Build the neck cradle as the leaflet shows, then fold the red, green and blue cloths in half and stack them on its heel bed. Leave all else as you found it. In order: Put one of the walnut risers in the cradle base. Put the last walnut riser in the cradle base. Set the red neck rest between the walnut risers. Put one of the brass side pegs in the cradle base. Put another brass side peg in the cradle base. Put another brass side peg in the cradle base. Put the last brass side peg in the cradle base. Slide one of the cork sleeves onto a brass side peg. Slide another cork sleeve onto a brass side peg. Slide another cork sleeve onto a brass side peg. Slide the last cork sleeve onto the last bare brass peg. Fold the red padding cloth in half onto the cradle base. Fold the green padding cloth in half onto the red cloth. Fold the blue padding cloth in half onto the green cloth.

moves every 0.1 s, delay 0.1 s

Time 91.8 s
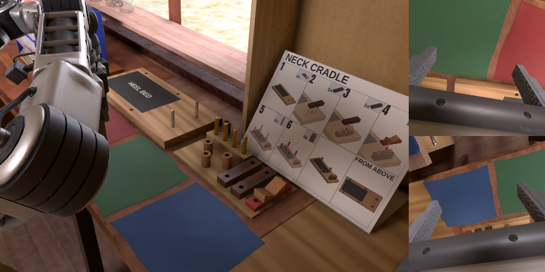C534 R448593384500600500442500581110e465551315 L432614447500600500442500581110e374570488

hold
B505500500
B519500500
B534500500
B542500500
B539500500
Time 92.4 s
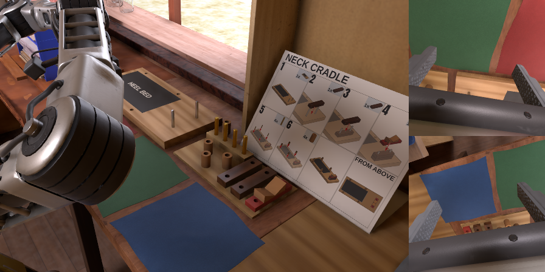C534 R458593391500600500442500581110e475551322 L442614454500600500442500581110e383570495

B526500500
B510500498
B500500491
B497500479
B498500466
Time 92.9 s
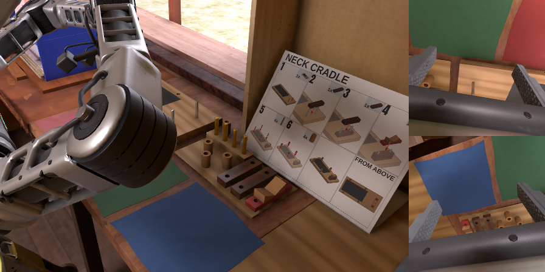C534 R464593394500600500443500582110e480551325 L448614457500600500443500582110e390570499

B500500454
R500500499 L501500499 B501500444
B501500436
R500500499 B500500430
B500500425
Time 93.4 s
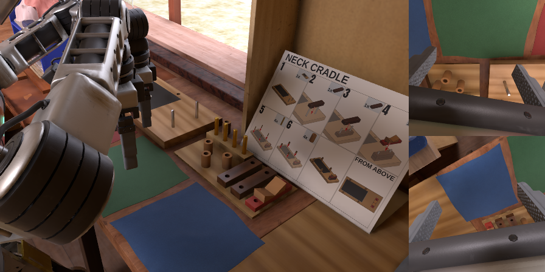C534 R464593377500600500460500592110e467551308 L462614441500600500460500592110e411570495

B500500423
B500500423
B500500425
B500500429
B500500435
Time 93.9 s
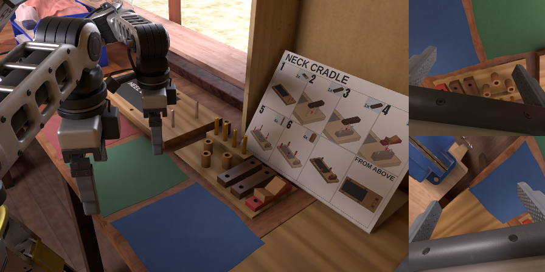C534 R458593351500600500490500600110e437551283 L475614413500600500490500600110e446570478

L500500500 B500500443
B500500453
B500500465
L500500501 B500500477
B500500489
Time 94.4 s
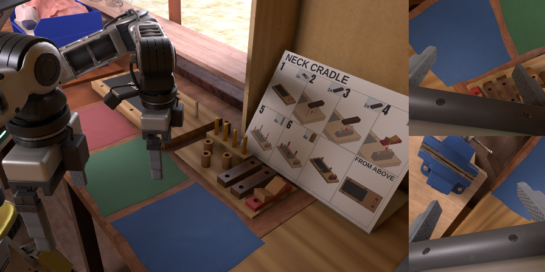C534 R452593339500600500506500600110e422551275 L479614398500600500506500600110e459570467

R501500501 L500500501
L500500501
hold
hold
L504501504500497500496
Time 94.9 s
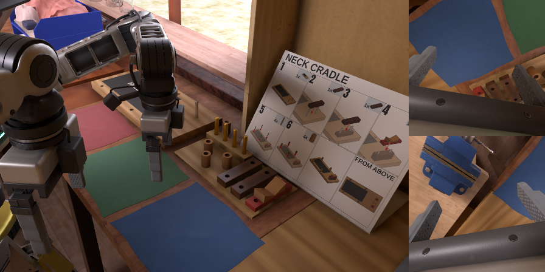C534 R452593338500600500507500600110e420551275 L479614397500600500507500600110e460570466

L510503509500494500489
L516506514500491500500
L520507517500489500490
L523508521500487500500
L525508523500485500491
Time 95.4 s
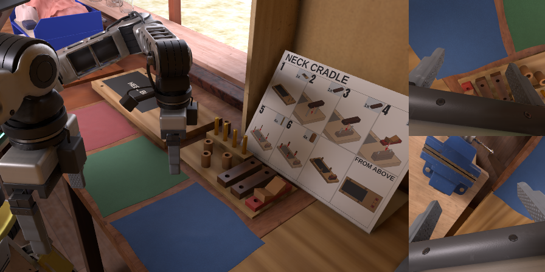C534 R452593338500600500507500600110e420551275 L486616403500600500492500600089e460572469

L526509524500485500500
L526509524500485500491
L526509524500484500500
L526509524500484499490
L526509524501485499500
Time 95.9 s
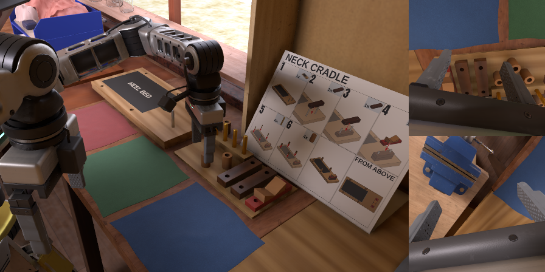C534 R452593338500600500507500600110e420551275 L500621416499600500464500593061e458576474

L526508524501485500491
L526509523500485500500
L526511522500485500494
L526514521500490499500
L525517520500495499497
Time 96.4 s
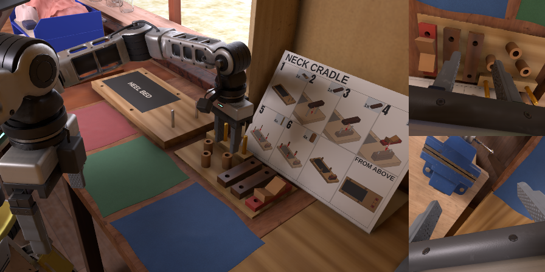C534 R452593338500600500507500600110e420551275 L516627430500600500439500579046e459580474

L522519517
L519518514
L514514510
L510510507
L506505504
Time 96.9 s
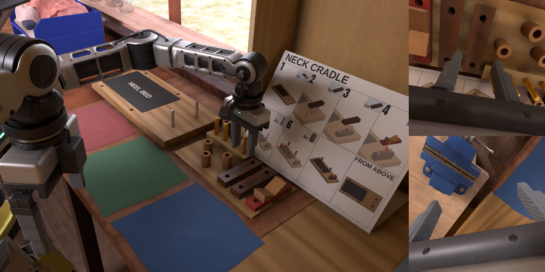C534 R452593338500600500507500600110e420551275 L525635436500600500438500578043e461583471

L502502502500500500497
L500500500500500500497
L500500500500500500497
L500499500500500500497
hold
hold
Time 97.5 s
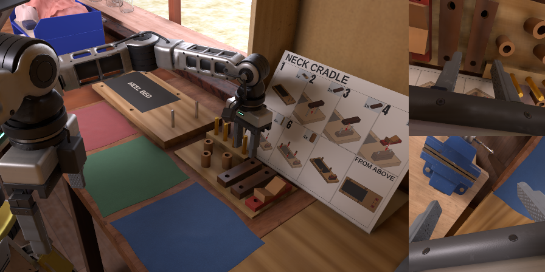C534 R452593338500600500507500600110e420551275 L526636437500600500438500578040e462584470

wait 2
L500504500
L500507500
L500511500501499500500
L501514501
L501517500e500504500
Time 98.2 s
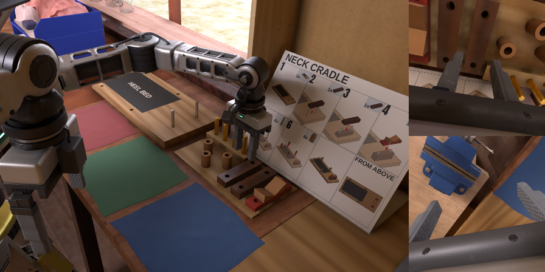C534 R452593338500600500507500600110e420551275 L526638437500600500437500578040e462585470

L501518500500500499500
L500518500
L500518501
L501517501
L500515500
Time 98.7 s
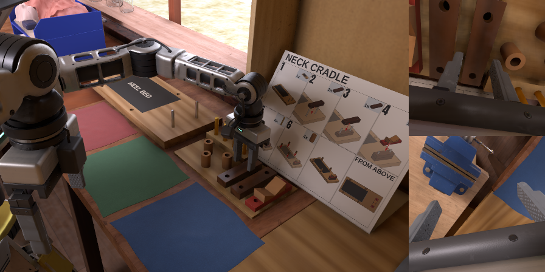C534 R452593338500600500507500600110e420551275 L526648437500600501437500578040e462588471

L500512500
L500508500
hold
L500501500
hold
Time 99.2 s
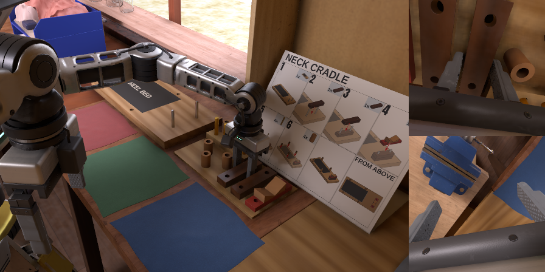C534 R452593338500600500507500600110e420551275 L526653437500600501437500578040e462591470

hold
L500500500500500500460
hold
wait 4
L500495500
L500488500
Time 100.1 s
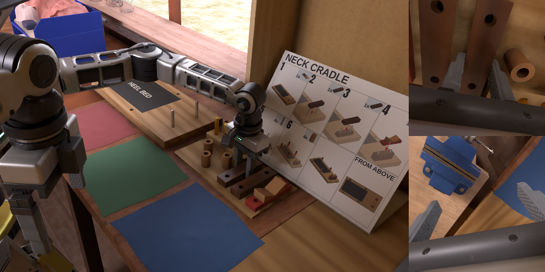C534 R452593338500600500507500600110e420551275 L526654437500600501437500578033e462591470

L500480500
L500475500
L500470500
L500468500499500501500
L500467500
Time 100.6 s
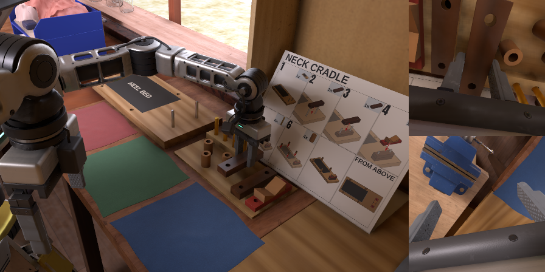C534 R452593338500600500507500600110e420551275 L526643437501600501437500578034e462586471

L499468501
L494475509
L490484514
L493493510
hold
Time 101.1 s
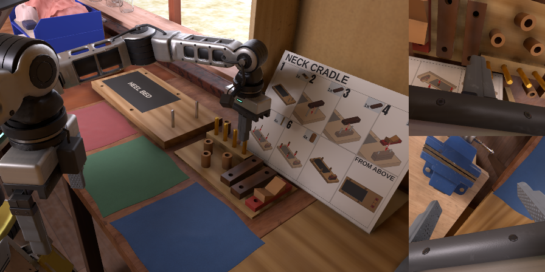C534 R451593338500600500507500600110e420551275 L523628441500600500437500578000e459580474

hold
L501503499500500500510
L501506499500499500514
L502509497500498500500
L503512496500498500512
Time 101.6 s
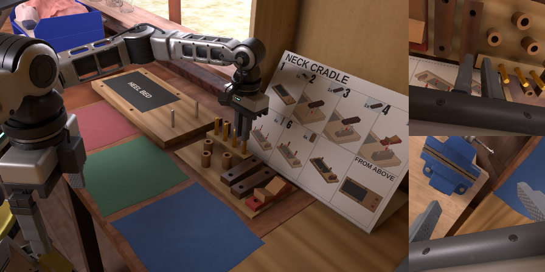C534 R452593338500600500507500600110e420551275 L524629441500600500436500577014e460581473

L503514495500498500500
L503515495500497500514
L504516496500497500500
L504517497500498500500
L502517497
